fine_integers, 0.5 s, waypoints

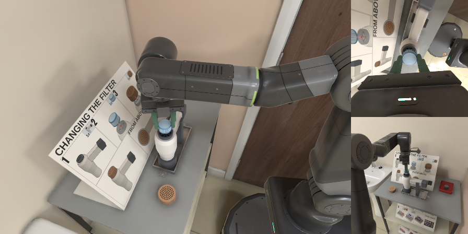R 571 -97 1062, 0 0 -100, -98 -19 0, 39. Base. Camera 488 311 1558, 8 -66 -75, -99 -10 -2
57137,-9737,106194,-24196,20027,47,3867,0,0,0

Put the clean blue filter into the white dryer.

57184,-9682,104596,-24190,20024,31,2675,-4,-4,0
